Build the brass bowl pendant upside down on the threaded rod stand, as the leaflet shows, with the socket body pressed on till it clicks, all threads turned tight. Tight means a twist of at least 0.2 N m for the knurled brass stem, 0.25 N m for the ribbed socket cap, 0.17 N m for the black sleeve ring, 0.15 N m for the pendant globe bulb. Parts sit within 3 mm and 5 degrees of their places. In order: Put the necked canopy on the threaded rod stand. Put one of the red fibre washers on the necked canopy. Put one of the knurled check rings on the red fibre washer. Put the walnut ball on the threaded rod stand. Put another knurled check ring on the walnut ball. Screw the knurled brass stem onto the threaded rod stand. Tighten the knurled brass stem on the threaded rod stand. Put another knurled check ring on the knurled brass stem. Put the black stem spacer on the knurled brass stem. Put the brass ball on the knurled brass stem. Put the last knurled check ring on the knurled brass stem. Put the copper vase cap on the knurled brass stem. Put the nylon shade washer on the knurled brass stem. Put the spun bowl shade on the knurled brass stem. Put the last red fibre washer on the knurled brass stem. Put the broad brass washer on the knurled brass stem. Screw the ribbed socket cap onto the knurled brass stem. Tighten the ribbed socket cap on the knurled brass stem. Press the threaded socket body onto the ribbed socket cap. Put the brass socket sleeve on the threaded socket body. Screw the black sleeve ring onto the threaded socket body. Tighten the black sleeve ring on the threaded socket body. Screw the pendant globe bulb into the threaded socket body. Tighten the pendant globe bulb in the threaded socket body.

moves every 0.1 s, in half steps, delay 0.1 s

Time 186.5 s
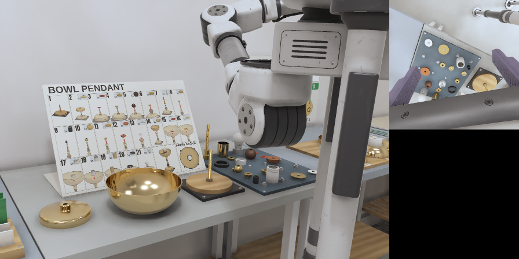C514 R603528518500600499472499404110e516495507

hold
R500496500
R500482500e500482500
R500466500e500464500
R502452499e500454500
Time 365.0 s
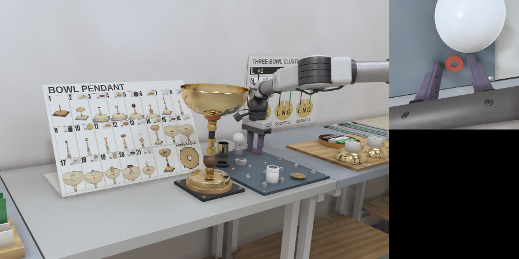C514 R561608606501600500441501581039e585523522

hold
hold
hold
R502502499500500500493
R502502499500500500504
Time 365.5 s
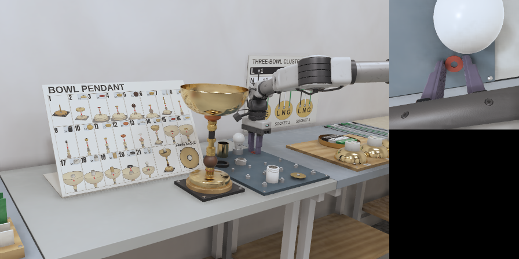C514 R561608606501600500441501581027e585523522

R500502500
hold
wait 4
R499482498
R498456496500496500500
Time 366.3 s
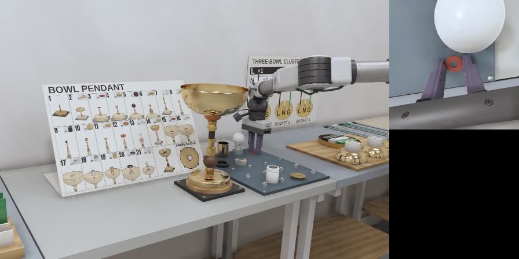C514 R561608606501600500441501581027e585523522

R494428492500492500500
R490410483500488500500
R485404472500488500500e501456464
R478408462500486500500
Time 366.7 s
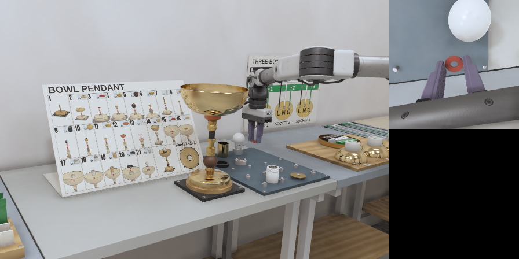C514 R560591603501600500436500576027e585513516

R472418449499486498500
R467424438497486499500
R464430431498486501500
R463436429500488500500
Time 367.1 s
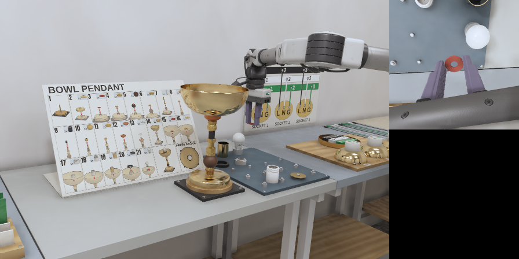C514 R555575593501600500429501570027e586506508

R463436429500488500500
R460436428498486501500
R461436430500486500500
R463436429499486498500
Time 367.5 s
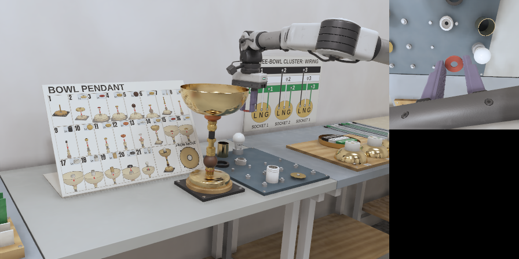C514 R547561578500600500422500563027e589499497

R463436429499486498500
R462436427498486501500
R460436428498488501500
R460436428500488500500
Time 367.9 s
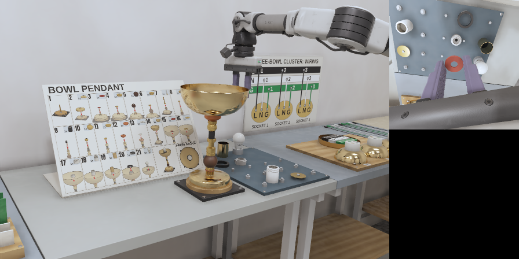C514 R538547562501600500416501554027e593492489

R461442425500486500500
R459452420500486500500
R455466417500486500500
R453480412498486501500
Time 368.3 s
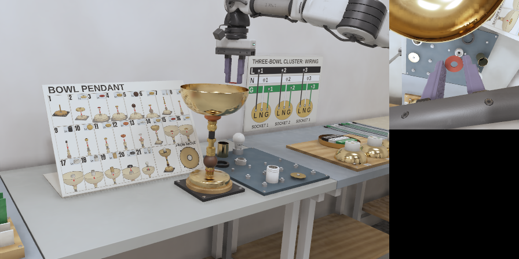C514 R530534546501600501411500546027e596487485

R452494410497486499500
R453504412500488500500
R461530430500490500500
R474552448498490501500
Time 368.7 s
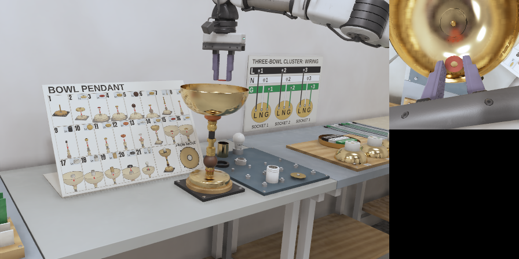C514 R518532525501600501407501536027e597489481

R487558475
R497550493
R500528500
hold
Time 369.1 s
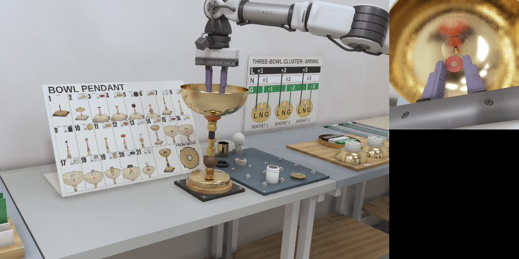C514 R516543520501600500405501532027e597493479

R500500500
hold
R498500501
R494500501
R492502502
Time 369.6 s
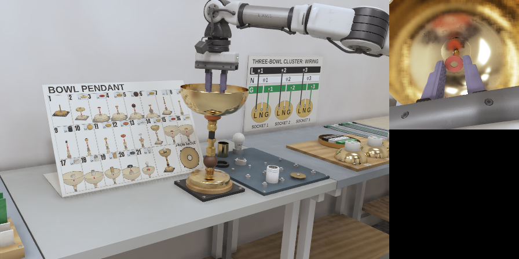C514 R516544520501600500405501532027e597494479

R496506500
R498510501
R500512500
R500512500
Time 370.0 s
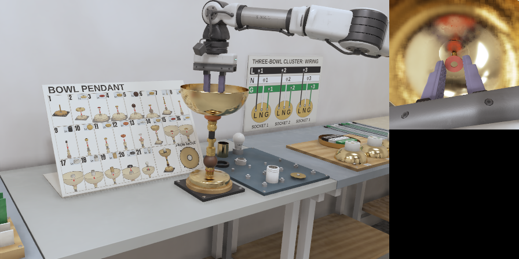C514 R515545520501600500405501532027e596495480

R500512500
R500512500
R500512500
R500510500
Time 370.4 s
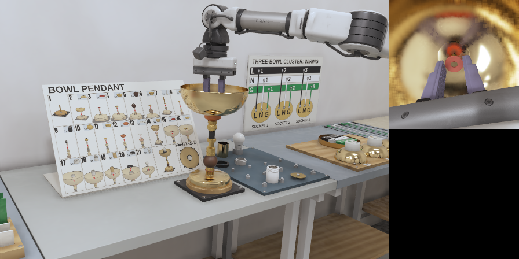C514 R515548520501600500405501532027e596496480

R500510500
R500512500
R500512500
R500510500
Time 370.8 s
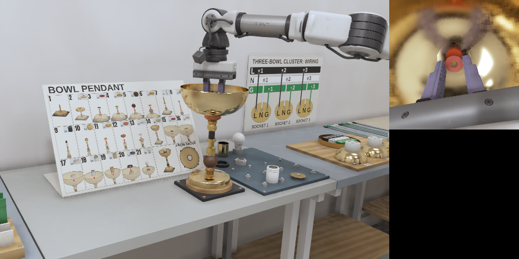C514 R515551520501600500405501533027e596497479

R500510500
R500512500
R500512500
R500510500
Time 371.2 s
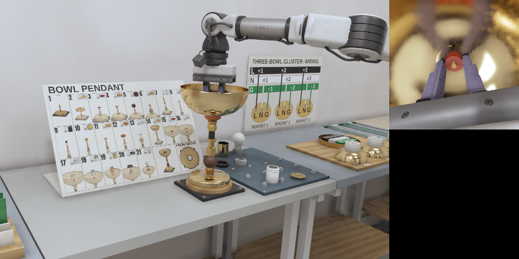C514 R515553520501600500405501532027e596498479

R500506500
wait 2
R500504500502500499511
hold
R500504500500500500500
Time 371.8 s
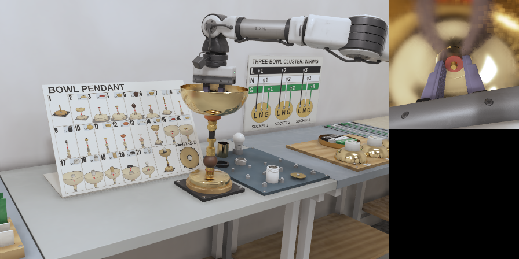C514 R515553520501600500405500532027e596499478

hold
R500504500
hold
R500488500
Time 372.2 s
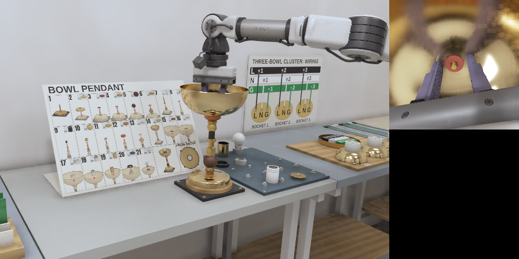C514 R515553520500600500405500532037e596498478

R500460500
R500428500
R502404499
R524410509500500500522
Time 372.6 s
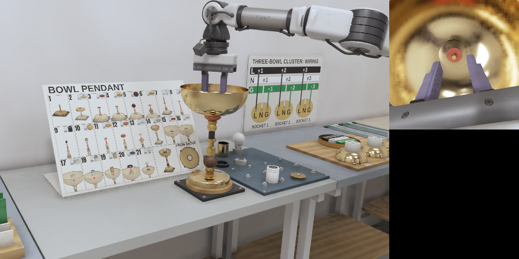C514 R515539520500600500405500532038e597492481

R560438521e530466469
R589470527
R604488529
R607502532
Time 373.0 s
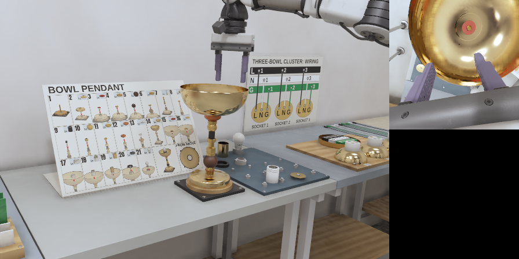C514 R532531525500600500405500532060e605485471

R605514533
R597534530
R584560525
R573580524502500499500
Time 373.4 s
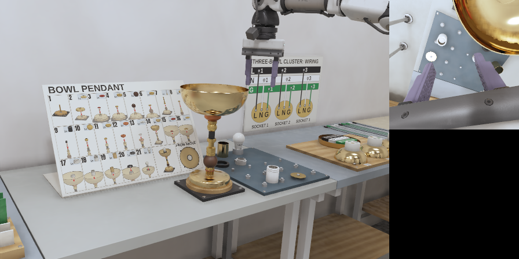C514 R550536531500600500405500532060e611483464

R563592522
R557594520e500536480
R555594519e497540484
R555594519
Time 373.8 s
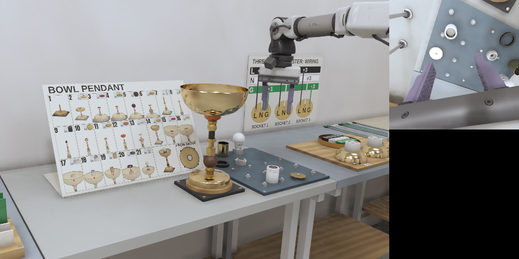C514 R564556535500600500405500532060e613489459

R557594518
R557594518
R555594519
R555592519
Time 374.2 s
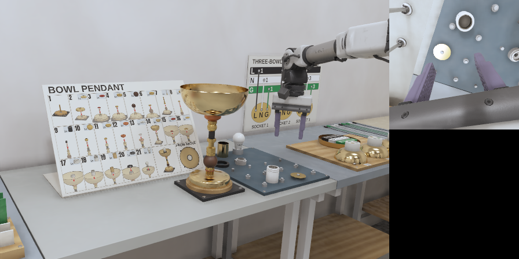C514 R576577539501600500405501532060e612497457

R553592520
R542582514e485548505
R524566509
R511544504
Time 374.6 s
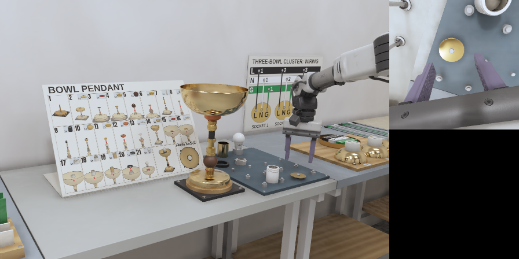C514 R586597542501600500405501532060e607508459

hold
hold
hold
R500500500
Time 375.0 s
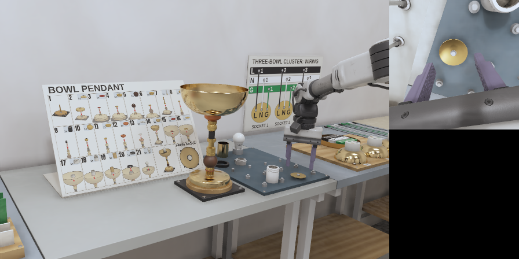C514 R587600542501600500405501532060e607510459

R499502498
R497514495502498499500
R496526491
R497530493
R498526496
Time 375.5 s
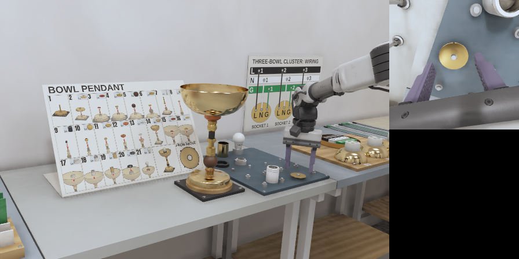C514 R586603541501600500405501531060e607512458

R500516500
hold
hold
R500500500500500500480
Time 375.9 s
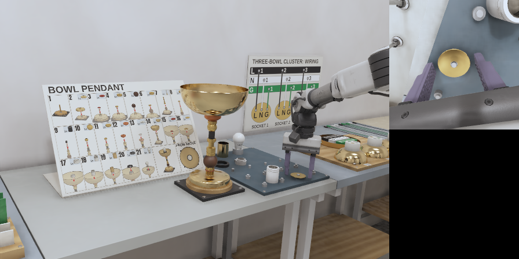C514 R586606541501600500405501531060e607513459

hold
hold
hold
hold
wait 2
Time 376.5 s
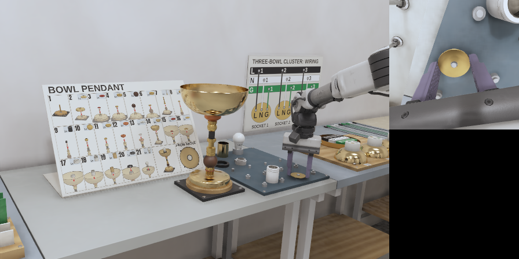C514 R586606541501600500405501531045e607513459

hold
R498478501
R495454498
R483432492498500501500
R468418488
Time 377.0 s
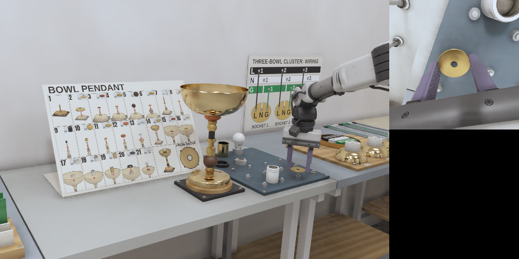C514 R585600540501600500405501531045e608510458

R457412487
R454412486
R451410485
R450410483
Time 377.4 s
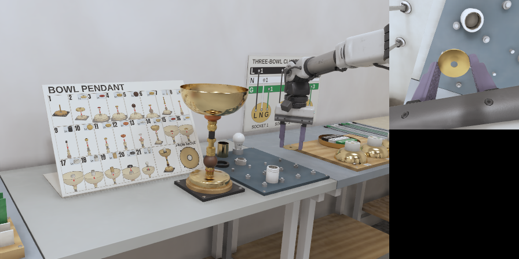C514 R575578537501600500405500531045e612498457

R449412484e508470503
R449412486e506472504
R451412485e504468509
R451412485498500501500e501468513
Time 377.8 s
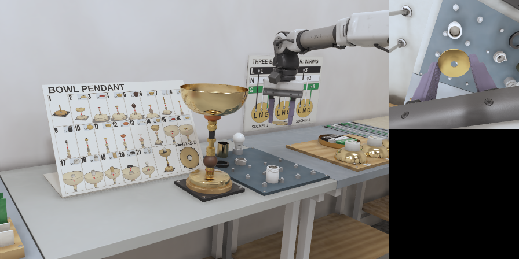C514 R564558534501600501405500531045e613491458

R451412485
R449414484
R443418482
R434428482
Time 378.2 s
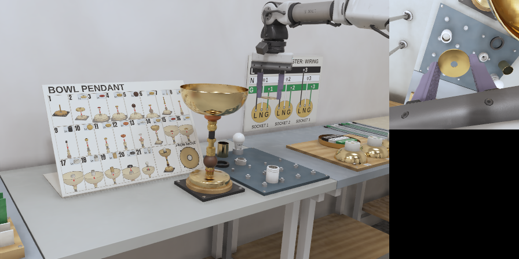C514 R554541531500600500405500531045e613486461

R421448477
R409472474
R403490472
R401500471
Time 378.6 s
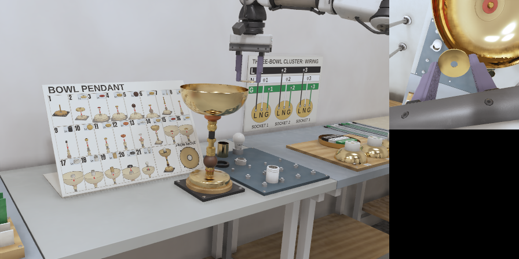C514 R536531526501600501405500532045e608483468

R401510471498500501500
R409522474
R439552482
R473578493
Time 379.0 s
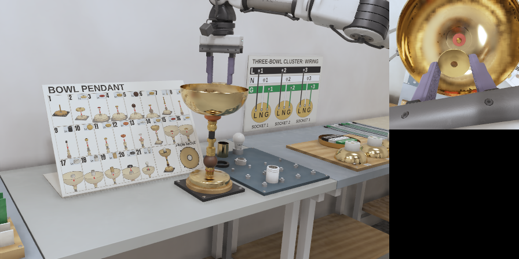C514 R517534521501600500405501532045e598488480

R492576497
R498556501
R500530500
R500510500
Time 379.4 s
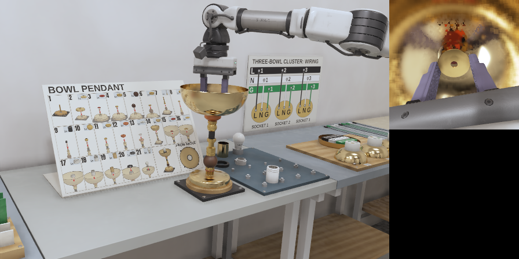C514 R515548520500600500405500532045e596496479

hold
hold
R501502502
R503504501
R502506499
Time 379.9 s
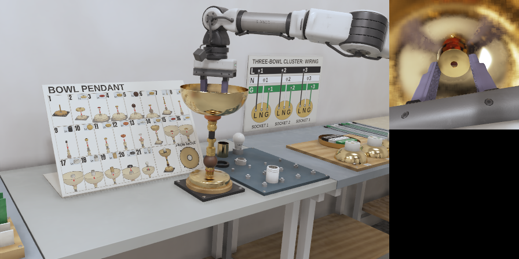C514 R515549520500600500405500532045e596496479

R500508500502500499500
R500510500
R500510500
R500508500
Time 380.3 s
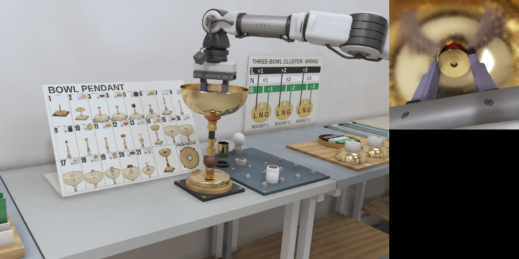C514 R515551520500600500405500532045e596497479

R500508500
R500510500
R500512500
R500506500
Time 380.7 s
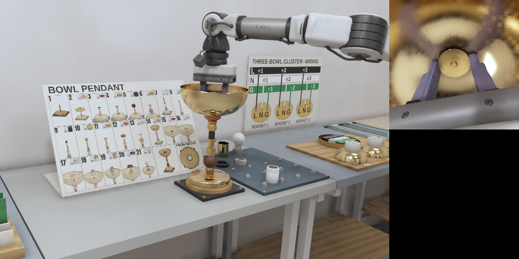C514 R515553520500600500405500532045e596498478

R500502500
hold
hold
R500500500500500500510
R500500500500500500509
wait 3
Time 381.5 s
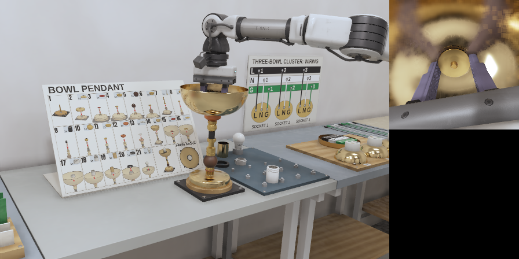C514 R515553520500600500405500532046e596498478

hold
R500488500
R500462500
R500432500
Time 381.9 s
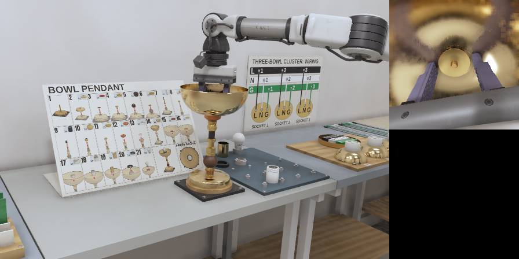C514 R515552520500600500405500532054e596498479

R501410502
R511416519499498498495
R529440548499496498500
R542466573498494501500
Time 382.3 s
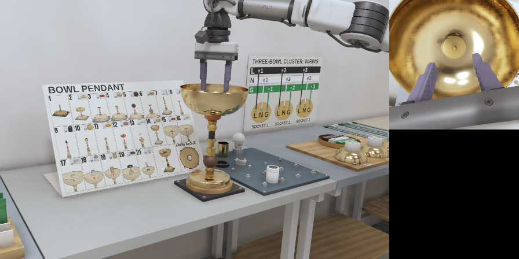C514 R516535521501600500405500531054e597490482

R550486585498492501500
R552504589500492500500
R552520589502492499500e495504509
R549538583502494499500
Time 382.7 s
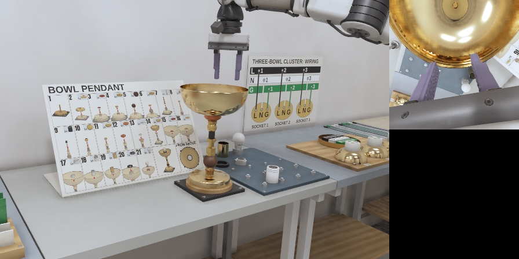C514 R526532539500600499403500526049e598485484

R542556573502494499500
R539570566500492500500
R536578560500492500500
R533582557502494499500
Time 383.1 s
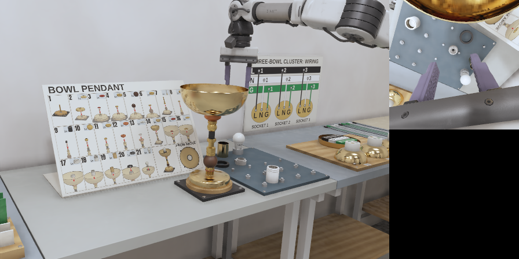C514 R535543555500600500402500520049e595488486

R530586550502494499500
R523592540500492500500
R517598527500492500500
R511602519502494499500
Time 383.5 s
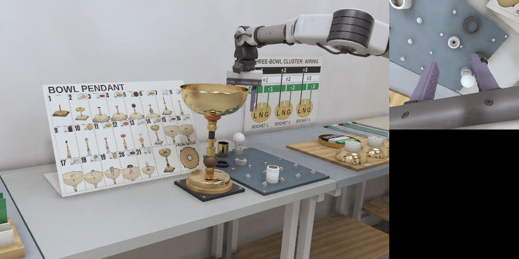C514 R542562566500600500401500515049e592496490

R509602516502494499500
R508602512500492500500
R507600510500492500500e490554511
R504588509501494502500e493554508
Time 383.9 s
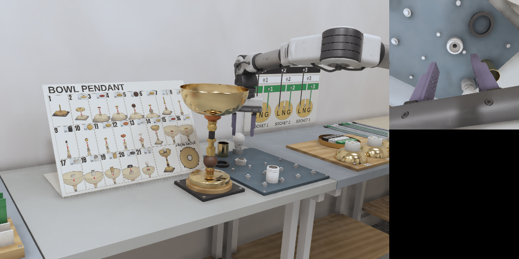C514 R544587570501600500400501509049e588509493

R503568505501496502500e496538506
R501540502e498520505
R500516500e497510503
R500502500500500500500
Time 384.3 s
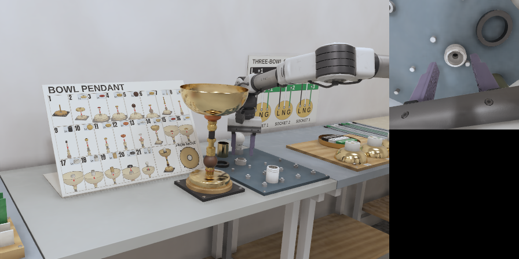C514 R544600570500600500400500506049e588515494

hold
hold
hold
hold
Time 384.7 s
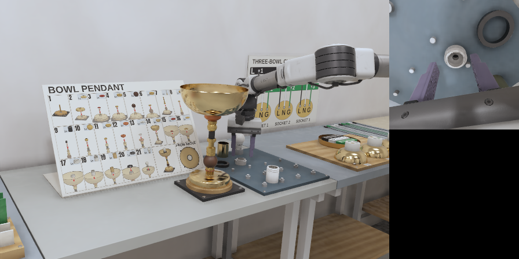C514 R545600570500600500400500506049e588515494

R500496500
hold
hold
hold
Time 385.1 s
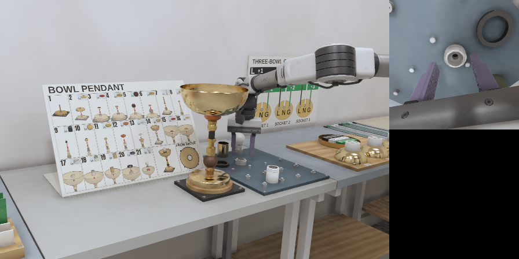C514 R544600570500600500400500506049e588515494

R497516499
R496530500
R496532502
R498526501
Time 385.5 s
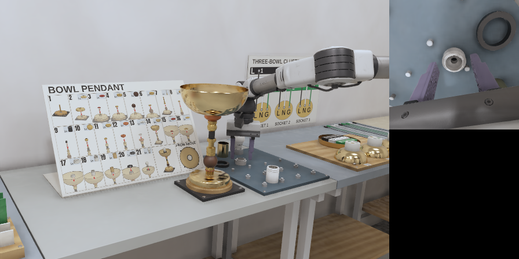C514 R544604571500600500400500507049e587517495

R500516500
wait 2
R500500500500500500460
R500500500500500500460
R500502500500500500460
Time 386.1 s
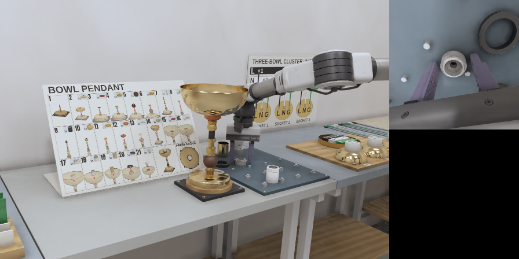C514 R544606571500600500400500507049e587519496

hold
R500500500500500500460
hold
hold
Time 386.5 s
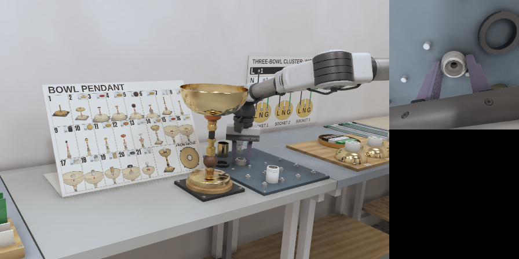C514 R544607571500600500400500507036e587519496

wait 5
R500502500
hold
hold
R500478500
R499452498500498500500
R497422495500494500500
R496402491500492500500
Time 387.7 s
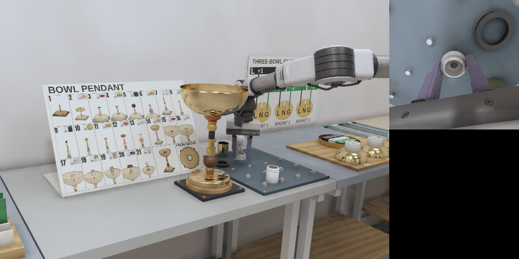C514 R544600570500600500400500505036e587516495

R495392489500492500500
R495392489499490498500
R492392488499490498500
R492394486499490498500
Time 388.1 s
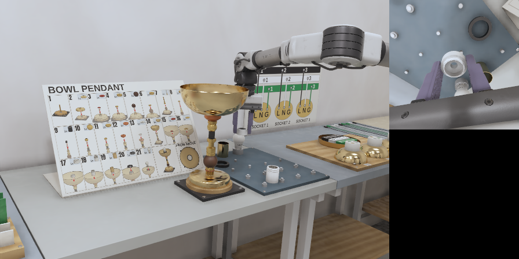C514 R543576568500600500400500498036e589504492

R488396479500490500500
R483400468500490500500
R476406456499490498500e519464485
R470410448499490498500e517470488
